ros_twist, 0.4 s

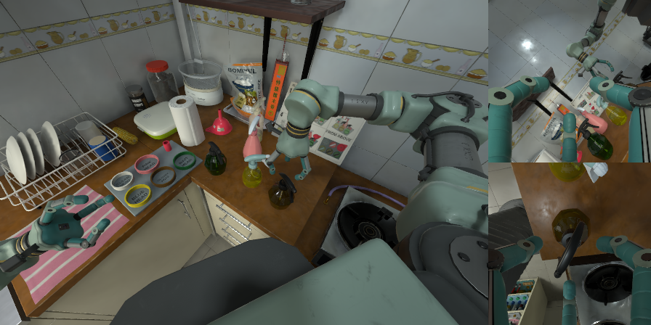R 397 -300 211, 0 2 -100, -13 -99 -2, 74, tips 0 -45 146, 38 23 146, -39 22 146. L 399 196 297, -4 -93 36, -91 -12 -41, 56, tips 0 36 146, 31 -18 147, -32 -18 146. Base. Head -22 49. Camera 97 -29 673, 61 -25 -75, -38 -92 0

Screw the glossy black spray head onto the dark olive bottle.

right_twist: {linear: {x: 0.000, y: -0.001, z: 0.000}, angular: {x: 0.00, y: 0.00, z: 0.00}}
right_gripper: {position: 0.074}
right_thumb: {thumb_x: 0.000, thumb_y: 0.000, thumb_z: 0.000}
right_index: {index_x: 0.000, index_y: 0.000, index_z: 0.000}
right_middle: {middle_x: 0.000, middle_y: 0.000, middle_z: 0.000}
left_twist: {linear: {x: 0.002, y: 0.000, z: -0.001}, angular: {x: 0.00, y: 0.00, z: 0.00}}
left_gripper: {position: 0.056}
left_thumb: {thumb_x: 0.000, thumb_y: 0.000, thumb_z: 0.000}
left_index: {index_x: 0.000, index_y: 0.000, index_z: 0.000}
left_middle: {middle_x: 0.000, middle_y: 0.000, middle_z: 0.000}
cmd_vel: {linear: {x: 0.000, y: 0.000}, angular: {z: 0.000}}
head: {pan: 0.00, tilt: 0.00}
